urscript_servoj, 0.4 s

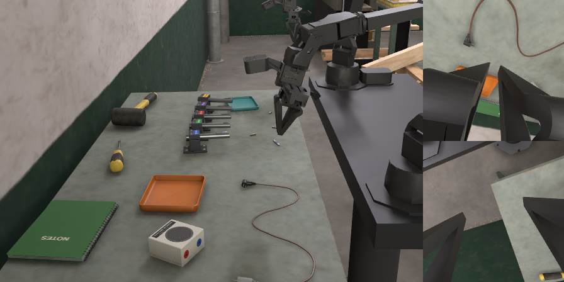R joints 35 -18 108 1 89 39, 275 -313 198, -1 2 -100, 7 100 2, 66. L joints -13 -17 115 3 65 -10, 378 536 166, 29 2 -96, -7 100 0, 11. Camera 444 1518 541, 7 -92 -38, -100 -6 -4
servoj([0.6119, -0.3119, 1.8902, 0.0233, 1.5541, 0.6833]) # right
rq_move(0) # right
servoj([-0.2328, -0.3005, 2.0156, 0.0498, 1.1308, -0.1813]) # left
rq_move(212) # left

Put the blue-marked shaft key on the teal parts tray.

servoj([0.5064, -0.3660, 1.9358, 0.0237, 1.5582, 0.5857]) # right
servoj([0.1132, -0.2937, 2.0614, -0.1189, 0.9259, 0.2590]) # left
